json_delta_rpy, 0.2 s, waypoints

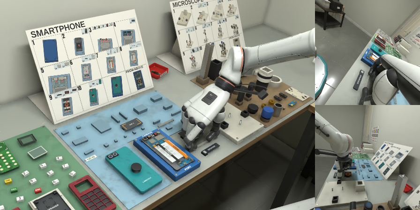R 432 241 -3, -1 0 -100, -33 94 0, 28, tips 23 32 155, 23 101 157, 9 62 105, -14 57 93, -30 55 84. Base. Camera -299 764 740, 74 -36 -57, -36 -93 11

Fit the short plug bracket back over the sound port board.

{"arm": {"position": {"x": -0.1, "y": 0.2, "z": 0.0}, "grip": 0.17, "thumb": {"thumb_x": 0.0, "thumb_y": 3.3, "thumb_z": 0.8}, "index": {"index_x": -0.1, "index_y": -3.2, "index_z": 0.9}, "middle": {"middle_x": 0.0, "middle_y": -1.0, "middle_z": -5.0}, "ring": {"ring_x": 0.0, "ring_y": 0.0, "ring_z": -4.0}, "little": {"little_x": 0.0, "little_y": 0.0, "little_z": -4.0}}, "base": {"forward": -0.1, "left": 0.0, "turn_left": 0.0}}
